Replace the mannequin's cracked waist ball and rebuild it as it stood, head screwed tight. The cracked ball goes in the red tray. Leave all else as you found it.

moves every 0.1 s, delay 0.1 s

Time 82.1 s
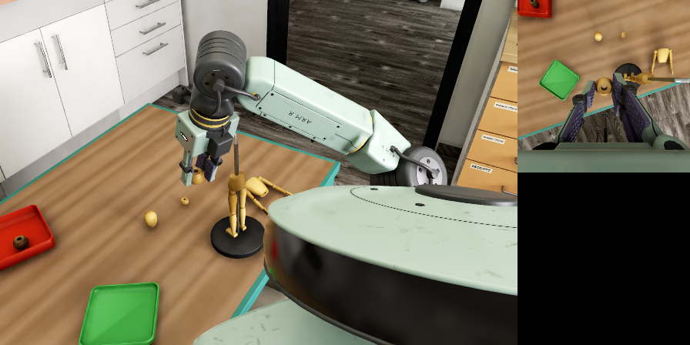C538 R481620407478594526576500566029e570613388

R530465522
R528469521501502500500
R524473517501503500500
R517481512
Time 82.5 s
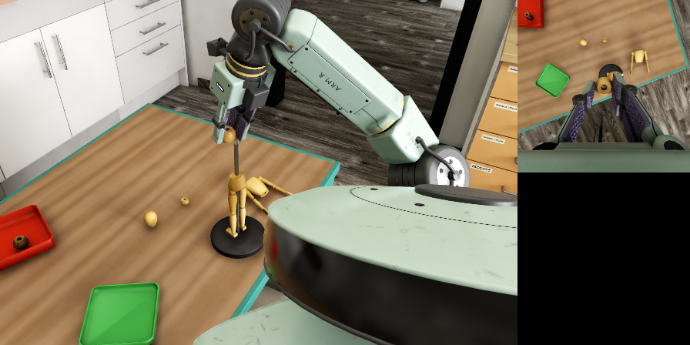C538 R494605416478594527578500563029e572609384

R511488508501501500500
R505495504
hold
R499500500
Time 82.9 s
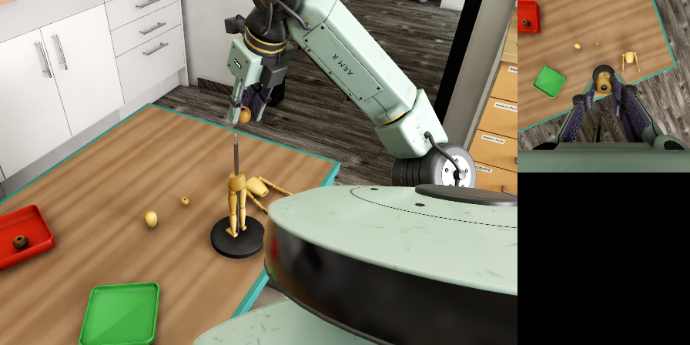C538 R498600419478593528578500562029e572608383

hold
hold
hold
R496508506498500499500
R492517512497500498500
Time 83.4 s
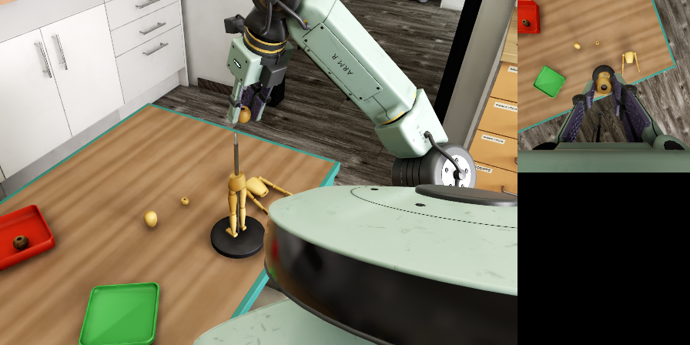C538 R498600419478593528578500562029e572608383

R491522512497500498500
R493522509498500498500
R497520504
R499519501
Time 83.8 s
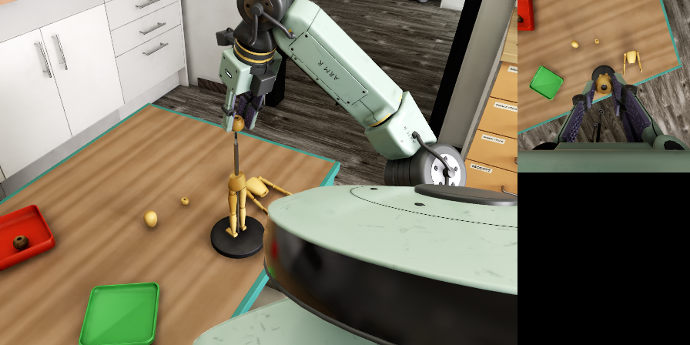C538 R495609423481595524578500562029e570611386

R500518500
R500519500
R500522500
R500525500e513507495
